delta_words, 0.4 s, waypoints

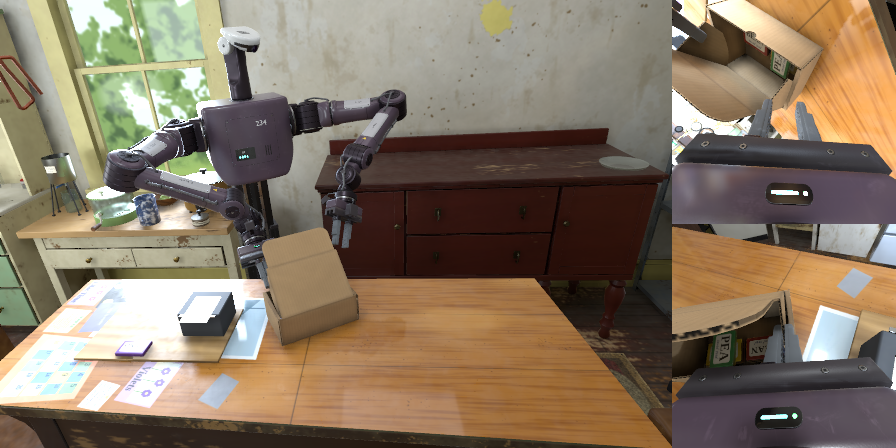R -226 614 955, 34 59 -74, -92 5 -38, 2. L -25 570 1086, -17 75 -64, 71 55 45, 30. Base. Camera 743, -3 42 91, 100 7 0

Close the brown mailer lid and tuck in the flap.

R down 1 tipaway 0 open 2 L right 4 up 15 away 1 tipaway 6 cw 3 tipleft 28
